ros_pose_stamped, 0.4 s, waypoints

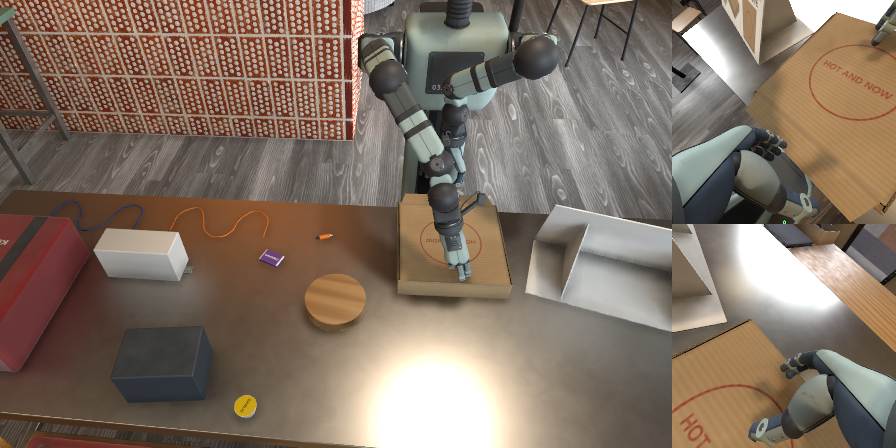R 569 16 85, -41 19 -89, 91 19 -38, 70, tips 12 -2 104, 20 81 105, 5 80 105, -8 33 56. L 300 -21 100, 19 -57 -80, -13 -82 56, 70, tips 13 2 104, 18 -81 105, 3 -81 105, -11 -81 102. Base. Camera 1387 -186 1016, -70 -9 -71, -9 100 -4
right_pose: {position: {x: 0.5690, y: 0.0157, z: 0.0845}, orientation: {x: -0.635, y: -0.737, z: 0.064, w: 0.222}}
right_gripper: {position: 0.0697}
right_thumb: {thumb_x: 0.0125, thumb_y: -0.0021, thumb_z: 0.1040}
right_index: {index_x: 0.0196, index_y: 0.0806, index_z: 0.1051}
right_middle: {middle_x: 0.0053, middle_y: 0.0798, middle_z: 0.1049}
right_ring: {ring_x: -0.0082, ring_y: 0.0335, ring_z: 0.0557}
left_pose: {position: {x: 0.2996, y: -0.0211, z: 0.1003}, orientation: {x: 0.947, y: -0.033, z: 0.113, w: 0.299}}
left_gripper: {position: 0.0701}
left_thumb: {thumb_x: 0.0127, thumb_y: 0.0021, thumb_z: 0.1044}
left_index: {index_x: 0.0179, index_y: -0.0806, index_z: 0.1054}
left_middle: {middle_x: 0.0032, middle_y: -0.0806, middle_z: 0.1053}
left_ring: {ring_x: -0.0105, ring_y: -0.0811, ring_z: 0.1022}
base: {forward: 0.0000, left: 0.0000, turn_left: 0.000}

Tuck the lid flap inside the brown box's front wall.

right_pose: {position: {x: 0.5654, y: 0.0139, z: 0.0747}, orientation: {x: -0.635, y: -0.733, z: 0.076, w: 0.231}}
right_gripper: {position: 0.0772}
right_thumb: {thumb_x: 0.0125, thumb_y: -0.0012, thumb_z: 0.1041}
right_index: {index_x: 0.0196, index_y: 0.0808, index_z: 0.1050}
right_middle: {middle_x: 0.0033, middle_y: 0.0958, middle_z: 0.1039}
right_ring: {ring_x: -0.0082, ring_y: 0.0335, ring_z: 0.0554}
left_pose: {position: {x: 0.3011, y: -0.0201, z: 0.0988}, orientation: {x: 0.947, y: -0.034, z: 0.110, w: 0.300}}
left_gripper: {position: 0.0700}
left_thumb: {thumb_x: 0.0128, thumb_y: 0.0020, thumb_z: 0.1045}
left_index: {index_x: 0.0179, index_y: -0.0808, index_z: 0.1054}
left_middle: {middle_x: 0.0033, middle_y: -0.0808, middle_z: 0.1053}
left_ring: {ring_x: -0.0104, ring_y: -0.0813, ring_z: 0.1022}
base: {forward: -0.0001, left: 0.0001, turn_left: 0.000}
